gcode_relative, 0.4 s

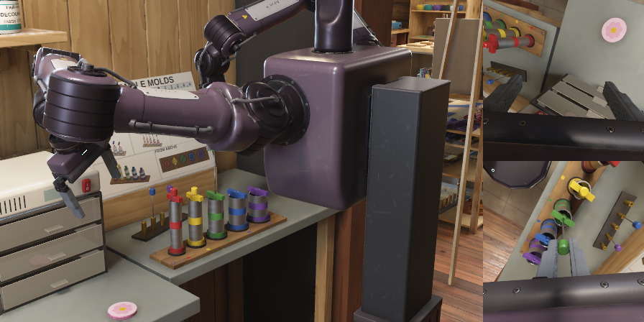R 428 -76 255, 2 -2 -100, 85 53 0, 14. L 424 289 239, 2 -41 -91, -13 90 -41, 110. Base. Camera -532 1008 654, 60 -75 -29, -78 -63 -1

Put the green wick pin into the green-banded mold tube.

T1 G91 G1 X-1.0 Y-0.6 Z-32.7 A0.0 B0.0 C0.0 S0.5
